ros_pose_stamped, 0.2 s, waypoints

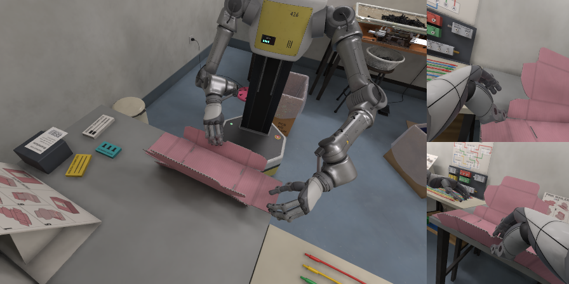R 681 -92 854, 34 38 -86, 93 1 37, 17, tips 16 35 134, 24 69 135, 6 68 135, -11 68 131. L 876 146 880, 17 -83 -52, -98 -7 -21, 48, tips 13 -19 134, 25 -83 135, 7 -83 136, -11 -83 131. Base. Camera 1254 47 1484, -65 -19 -74, -34 94 6
right_pose: {position: {x: 0.6805, y: -0.0919, z: 0.8537}, orientation: {x: -0.654, y: -0.709, z: -0.264, w: 0.001}}
right_gripper: {position: 0.0174}
right_thumb: {thumb_x: 0.0160, thumb_y: 0.0350, thumb_z: 0.1336}
right_index: {index_x: 0.0245, index_y: 0.0688, index_z: 0.1350}
right_middle: {middle_x: 0.0061, middle_y: 0.0683, middle_z: 0.1348}
right_ring: {ring_x: -0.0109, ring_y: 0.0679, ring_z: 0.1310}
left_pose: {position: {x: 0.8755, y: 0.1463, z: 0.8801}, orientation: {x: 0.604, y: -0.630, z: 0.414, w: 0.260}}
left_gripper: {position: 0.0480}
left_thumb: {thumb_x: 0.0134, thumb_y: -0.0189, thumb_z: 0.1341}
left_index: {index_x: 0.0248, index_y: -0.0828, index_z: 0.1353}
left_middle: {middle_x: 0.0067, middle_y: -0.0834, middle_z: 0.1355}
left_ring: {ring_x: -0.0110, ring_y: -0.0835, ring_z: 0.1314}
base: {forward: 0.0000, left: 0.0000, turn_left: 0.000}

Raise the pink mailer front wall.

right_pose: {position: {x: 0.6826, y: -0.0925, z: 0.8487}, orientation: {x: -0.654, y: -0.709, z: -0.265, w: 0.000}}
right_gripper: {position: 0.0128}
right_thumb: {thumb_x: 0.0160, thumb_y: 0.0370, thumb_z: 0.1346}
right_index: {index_x: 0.0245, index_y: 0.0648, index_z: 0.1360}
right_middle: {middle_x: 0.0061, middle_y: 0.0643, middle_z: 0.1358}
right_ring: {ring_x: -0.0109, ring_y: 0.0649, ring_z: 0.1311}
left_pose: {position: {x: 0.8754, y: 0.1463, z: 0.8803}, orientation: {x: 0.604, y: -0.630, z: 0.414, w: 0.260}}
left_gripper: {position: 0.0473}
left_thumb: {thumb_x: 0.0130, thumb_y: -0.0184, thumb_z: 0.1340}
left_index: {index_x: 0.0248, index_y: -0.0824, index_z: 0.1353}
left_middle: {middle_x: 0.0067, middle_y: -0.0827, middle_z: 0.1356}
left_ring: {ring_x: -0.0111, ring_y: -0.0834, ring_z: 0.1314}
